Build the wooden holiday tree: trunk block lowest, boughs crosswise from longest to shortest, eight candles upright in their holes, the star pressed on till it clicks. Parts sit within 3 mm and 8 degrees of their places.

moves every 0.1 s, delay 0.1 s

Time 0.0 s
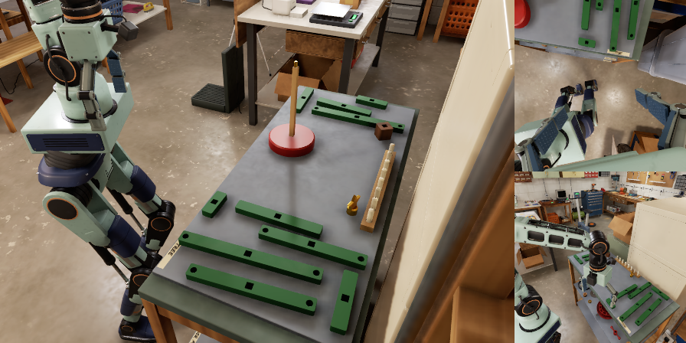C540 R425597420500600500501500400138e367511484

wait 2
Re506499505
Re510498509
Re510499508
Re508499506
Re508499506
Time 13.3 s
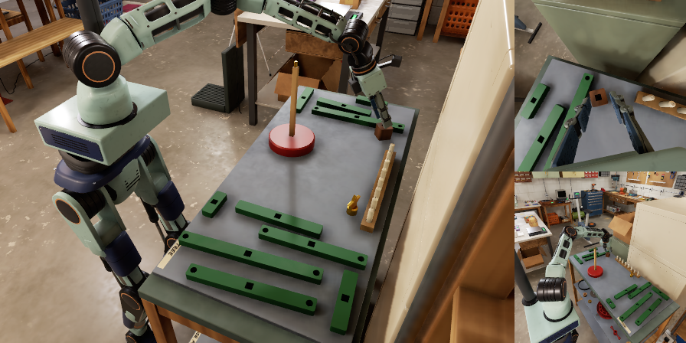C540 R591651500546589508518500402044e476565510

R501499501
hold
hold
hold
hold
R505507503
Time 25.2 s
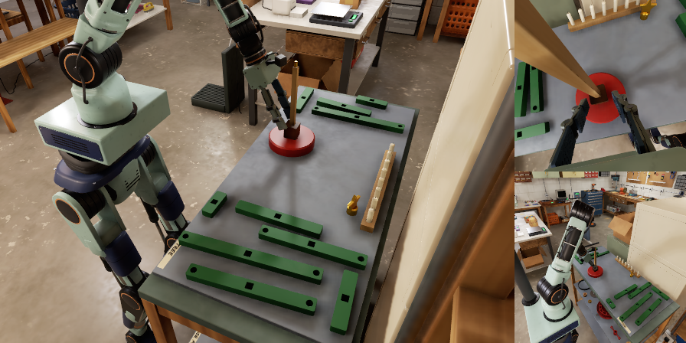C540 R515644493544588481461500408054e452515461

R478480464500500500488
R485485450
R491488447500501501500
R495490447
R496491447500502500500
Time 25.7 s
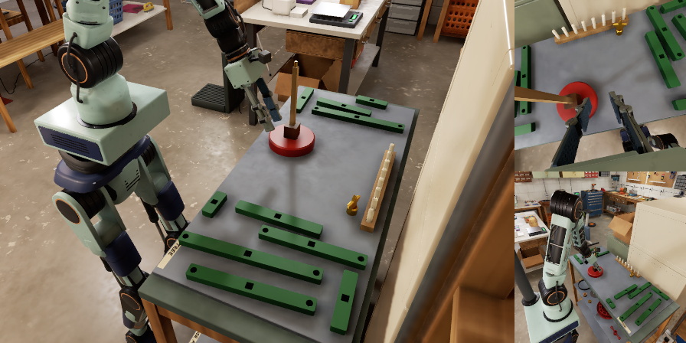C540 R508636468543588481461500408042e430505457

R496493445
R495495445
R494497445
R492499445
R491503445499500500500e494502483
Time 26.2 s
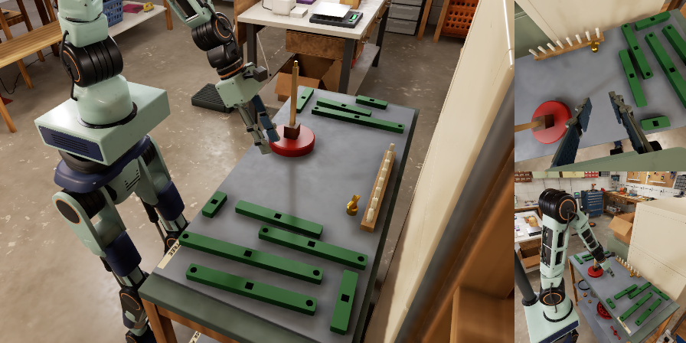C540 R504634439543588481459501409042e421503454

R490506446499499500500
R488509448499498500500
R486511449
R484514451500498500500
R484516451500498500500e509508479
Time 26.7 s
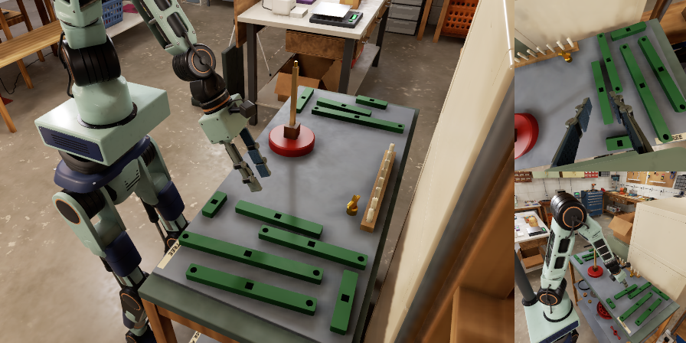C540 R498640411544588483462500407042e421506440

R483518451499498500500e513509480
R485518455499497500500e511512475
R487518459499498500500
R490517466
R495514478499499500500
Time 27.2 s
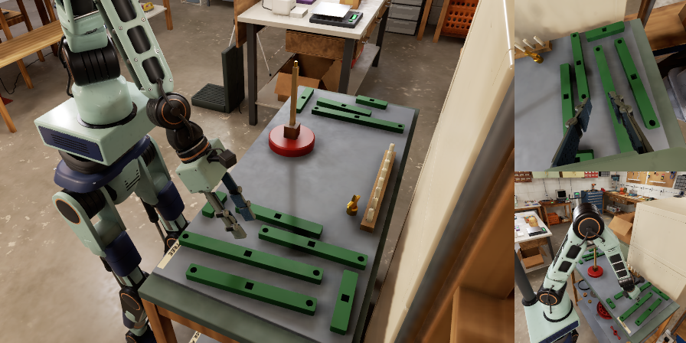C540 R490651388545588485467500406042e426512426

R498511487
R499506494
hold
hold
hold
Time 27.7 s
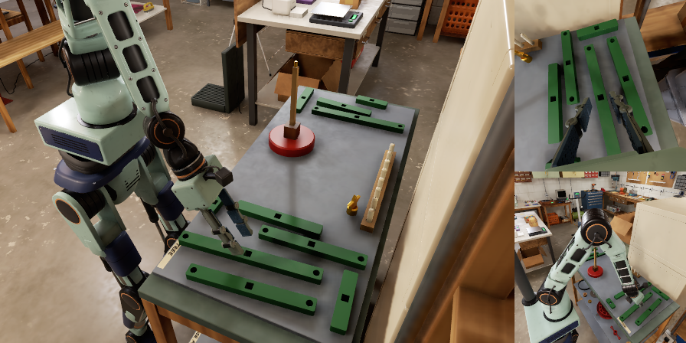C540 R489654384545588484467500406042e427514423

hold
R505507499
R508514497
R509518497
R506518498
R503515499
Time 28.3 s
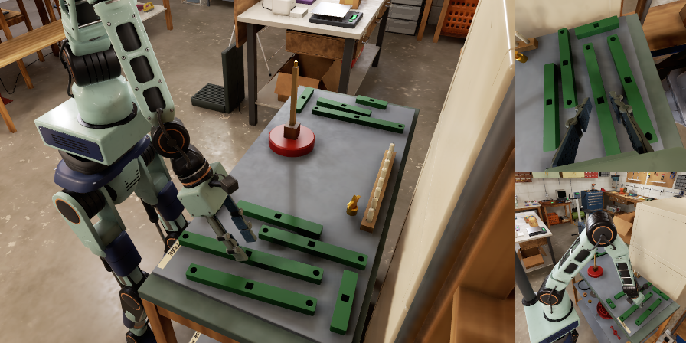C540 R492660383544588485467500405042e435519420

R501512500
R500506500
hold
hold
R500500500499500501479
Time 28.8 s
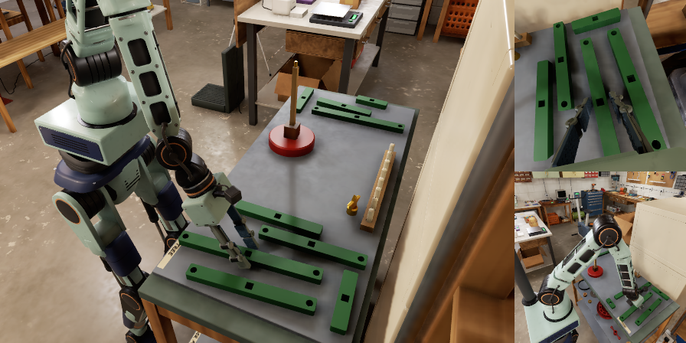C540 R493664383545588484467500406042e438521420

hold
R500500500500500500500
R499500500
hold
hold
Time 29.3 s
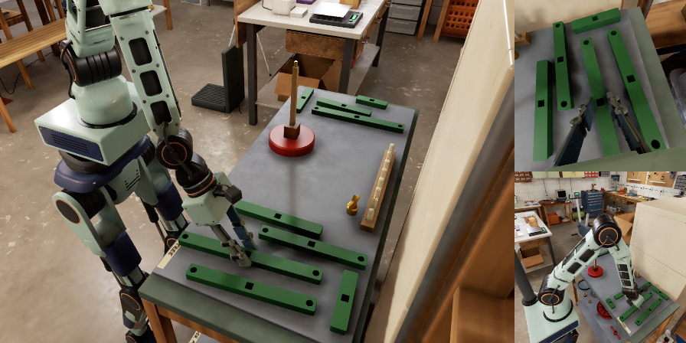C540 R492664383544588484467499405029e439521420

R500499500
R500492500
R501483502
R503476514500496500500
R506474527501492500500
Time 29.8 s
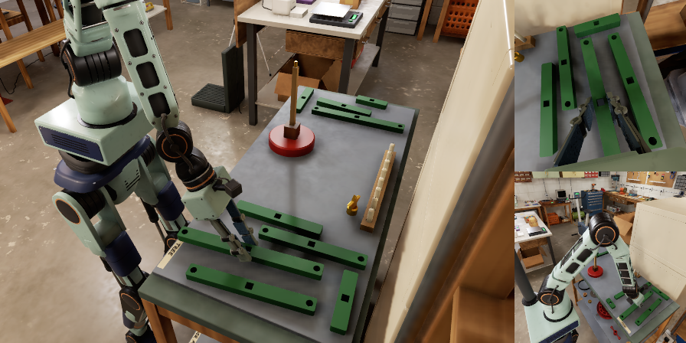C540 R493658386544588485469499405029e433517422

R509473537500489500500
R511474544500487500500
R512475548501486500500
R512476548501486500500
R512475548501485500500
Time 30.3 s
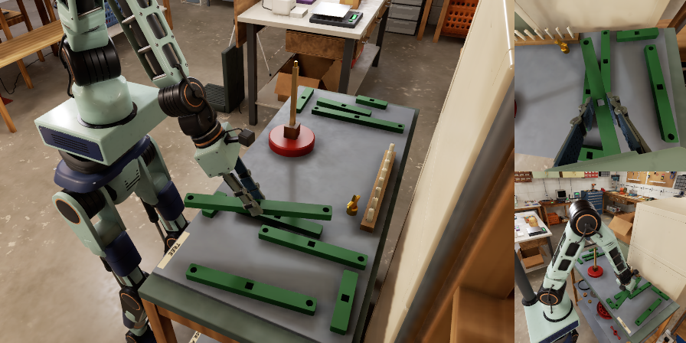C540 R499643409547588495492499400029e426508437

R513473546501484500500
R513471544501483500500
R513468542501482500500
R513466541500482500500
R514465539500482500500
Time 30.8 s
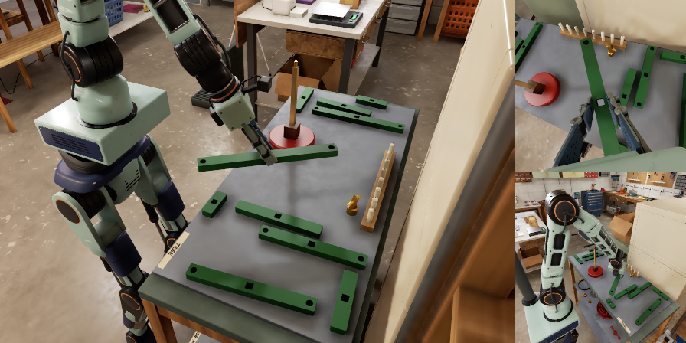C540 R506627433546588510524499403029e419502454

R515464538501482500500
R515463535501481500500
R514463534501481500500
R514464535501481499500
R514465535501481499500
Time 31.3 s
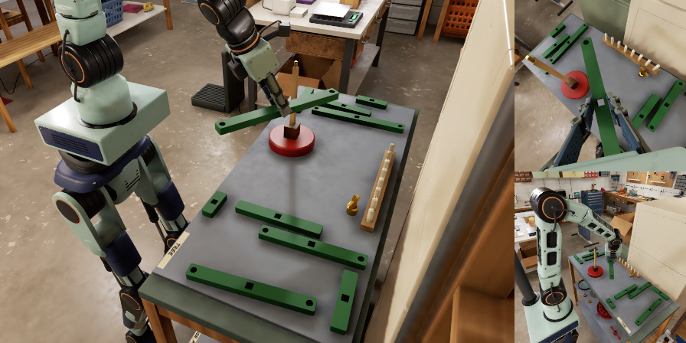C540 R514607452539588526556500417029e415501460

R514467535501481500500
R514470537501481500500
R513475539501481499500
R511483542501482499500
R510489543501482499500
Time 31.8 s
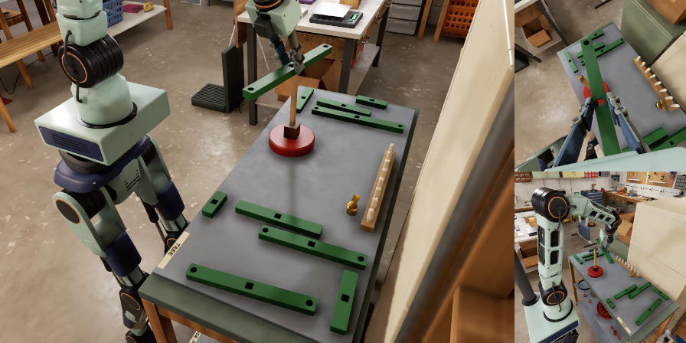C540 R521592473528588538581500442029e420502460

R508498542501484500500
R506504535500487500500
R504508523500492499500
R502509513501496499500
R501506505
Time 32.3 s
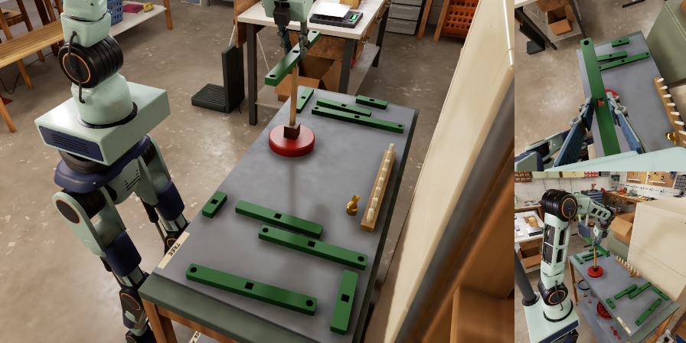C540 R524594489519588543592500460029e427504459

hold
R500500500500500500500
hold
hold
R500506502499499500500
R501513503
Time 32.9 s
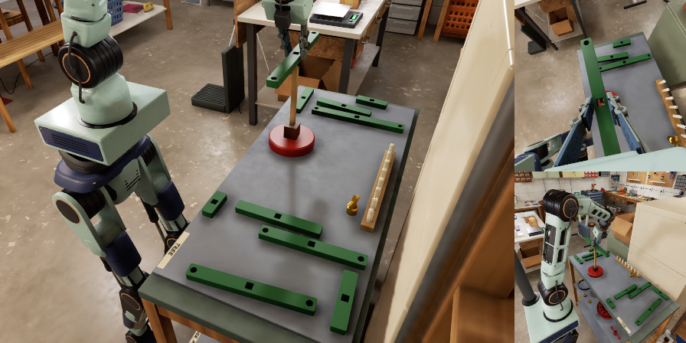C540 R524596490519588543592499461029e428504459

R501517503e508503494
R501519501
R500526499
R499534500
R500543500
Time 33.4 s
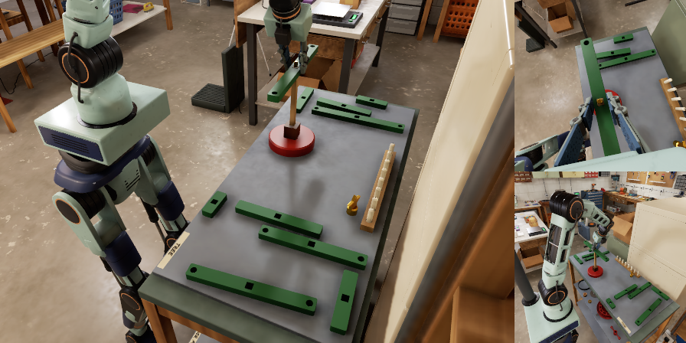C540 R524610491519588543592499461029e434506456

R500549500
R500554499
R499553499e529516498
R499547500e527515502
R499538500
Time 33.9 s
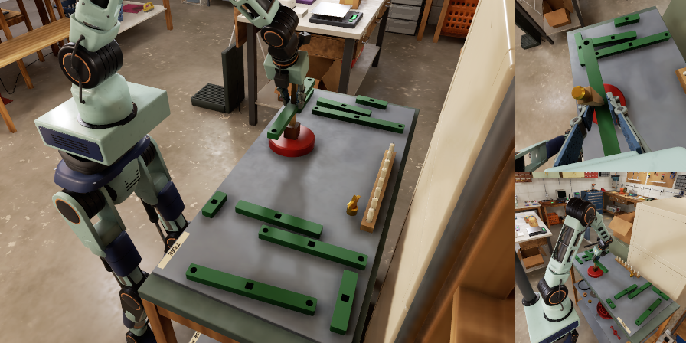C540 R524637490519588543592500461029e449514453

R499528499
R500518499500500501512
R500509500
hold
hold
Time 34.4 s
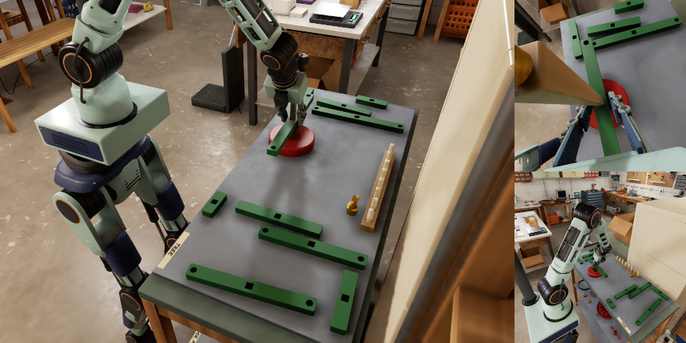C540 R524646490518589543592500461041e454518452

hold
hold
R498491496
R495483491500501499500
R485482484503504498500
R475486480506508497500
